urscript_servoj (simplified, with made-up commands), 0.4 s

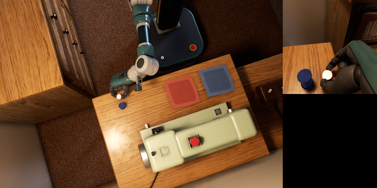R joints -12 8 17 110 146 82 -65, 373 -446 31, 47 -27 -84, -47 -88 2, 10, tips 15 28 124, 15 62 125, 6 43 72, -10 40 65, -21 39 58. Torso joints 734. Camera 552 -387 1120, -14 4 -99, 32 95 -1
servoj([-0.2093, 0.1372, 0.2952, 1.9250, 2.5413, 1.4356, -1.1406])
rq_move(230)
set_thumb([0.015, 0.028, 0.124])
set_index([0.015, 0.062, 0.125])
set_middle([0.006, 0.043, 0.072])
set_ring([-0.010, 0.040, 0.065])
set_little([-0.021, 0.039, 0.058])
set_torso([0.734])

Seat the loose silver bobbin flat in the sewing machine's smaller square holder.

servoj([-0.1672, 0.1514, 0.3044, 2.1329, 2.5548, 1.6373, -1.2921])
rq_move(235)
set_thumb([0.015, 0.029, 0.124])
set_index([0.015, 0.061, 0.125])
set_ring([-0.010, 0.041, 0.064])
set_little([-0.021, 0.039, 0.059])
